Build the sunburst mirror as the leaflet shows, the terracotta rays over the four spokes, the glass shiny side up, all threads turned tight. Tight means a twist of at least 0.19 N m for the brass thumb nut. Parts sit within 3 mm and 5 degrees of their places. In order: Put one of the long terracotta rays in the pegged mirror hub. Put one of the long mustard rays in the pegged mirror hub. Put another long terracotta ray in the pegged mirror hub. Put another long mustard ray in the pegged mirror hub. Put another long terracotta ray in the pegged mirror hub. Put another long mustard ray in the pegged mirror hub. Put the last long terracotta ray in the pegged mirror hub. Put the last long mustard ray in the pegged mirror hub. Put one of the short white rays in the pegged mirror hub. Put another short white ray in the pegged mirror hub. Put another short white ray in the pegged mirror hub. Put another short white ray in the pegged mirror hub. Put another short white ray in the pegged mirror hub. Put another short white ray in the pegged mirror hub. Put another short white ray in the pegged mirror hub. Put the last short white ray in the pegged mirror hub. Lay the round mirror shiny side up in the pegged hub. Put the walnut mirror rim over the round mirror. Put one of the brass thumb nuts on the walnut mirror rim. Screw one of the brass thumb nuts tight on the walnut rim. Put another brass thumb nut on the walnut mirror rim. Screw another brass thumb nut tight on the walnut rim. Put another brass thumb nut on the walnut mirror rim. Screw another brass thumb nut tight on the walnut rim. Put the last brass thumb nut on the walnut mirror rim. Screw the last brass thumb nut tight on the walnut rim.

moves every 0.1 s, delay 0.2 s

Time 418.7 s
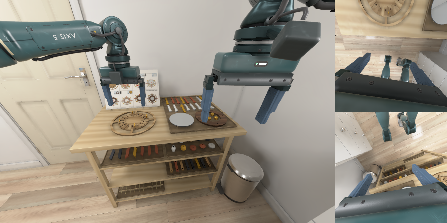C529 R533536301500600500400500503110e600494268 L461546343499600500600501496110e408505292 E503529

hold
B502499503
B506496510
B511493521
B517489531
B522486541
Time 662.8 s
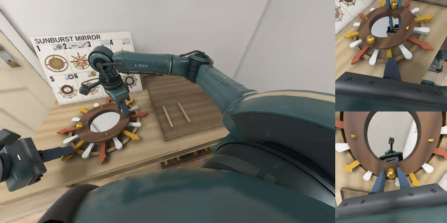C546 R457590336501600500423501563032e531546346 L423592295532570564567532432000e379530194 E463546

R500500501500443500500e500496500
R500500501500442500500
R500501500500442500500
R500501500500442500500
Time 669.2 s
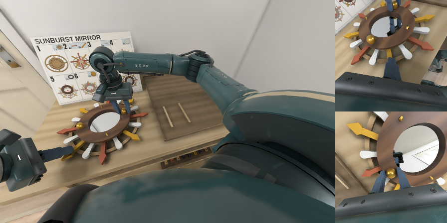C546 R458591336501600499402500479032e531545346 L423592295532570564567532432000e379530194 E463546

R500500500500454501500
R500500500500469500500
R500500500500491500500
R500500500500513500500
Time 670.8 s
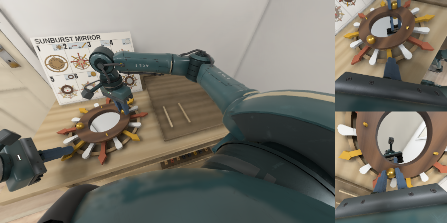C546 R458591336500600500416500555024e531545346 L423592295531570564567532432000e379530194 E463546

R499500500500543500500
R499500500500544500500
R499500500500544500500
R499500500500544500500
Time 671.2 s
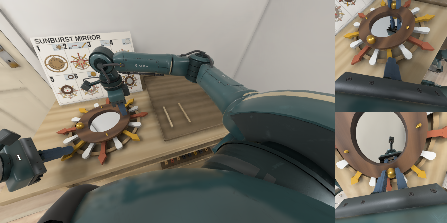C546 R458591336501600500466500594024e531546346 L423592295531570564567532432000e379530194 E463546

R499500500500544500500
R499500500500544500500
R499500500500544500500
R500500500500544500500
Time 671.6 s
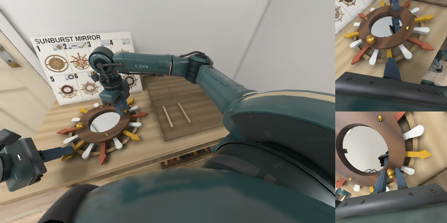C546 R458591336501600500531500595024e531546346 L423592295532570564567532432000e379530194 E463546

R500500500500544500500
R500500500500543500500
R500500500500544500500
R500500500500545499500
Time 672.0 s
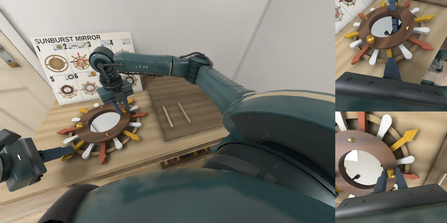C546 R458591336500600500582500557024e531547346 L423592295532570564567532432000e379530194 E463546

R499500500500544499500
R499500500500544500500
R499500500500544500500
R499500500500542500500
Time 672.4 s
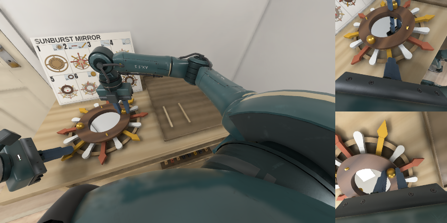C546 R458591336501600500600499495025e531548346 L423592295532570564567532432000e379530194 E463546

R499500500500535500500
R499500500500525500500
R500500501500514500500
hold
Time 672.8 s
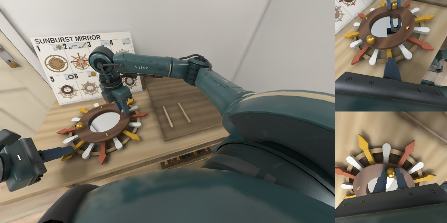C546 R457591336501600499582499443025e531549346 L423592295531570564567532432000e379530194 E463546

hold
R500501501500507500500
R500501501500512500500
R499501500500513500500
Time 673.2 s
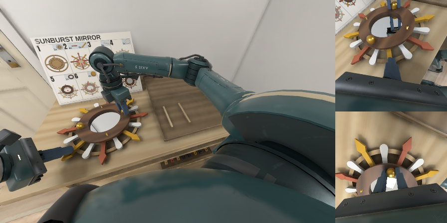C546 R458591336501600499577499436024e531549346 L423592296532570564567532432000e379530194 E463546

R499500500500513500500
R499500500500514500500
R499500500500513500500e499498500
R499500500500508500500
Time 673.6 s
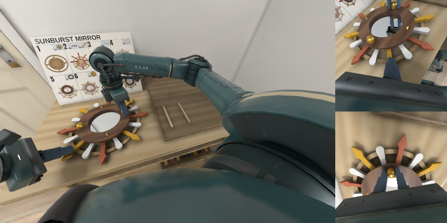C546 R458591336500600499563499422024e531549346 L423592296531570564567532432000e379530194 E463546

hold
R500500501
hold
R500500501500501500514
hold
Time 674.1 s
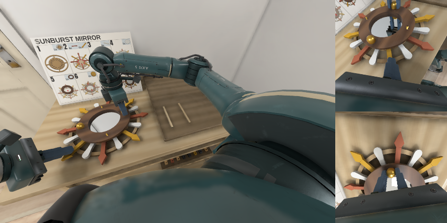C546 R457591336500600499556499417024e531549346 L423592296532570564567532432000e379530194 E463546

hold
hold
hold
R500494500
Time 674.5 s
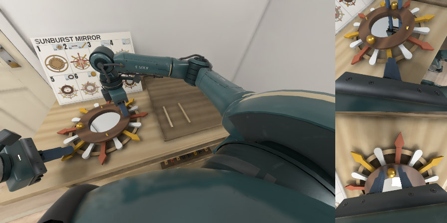C546 R458591336500600499555499416038e531549346 L423592295532570564567532432000e379530194 E463546

R503487500500499500500
R517483504500497500500e515486504
R534484509500493499500e535481507
R550490513500485500500e550488505 Le500500501
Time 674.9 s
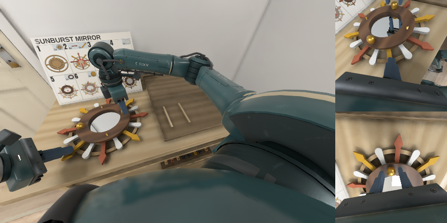C546 R459587336500600499556499417038e531548346 L423592295532570564567532432000e379530194 E463546

R560497515500477500500
R564500517500471500500 L500503500
R565501517500466499500
R565500516500462499500
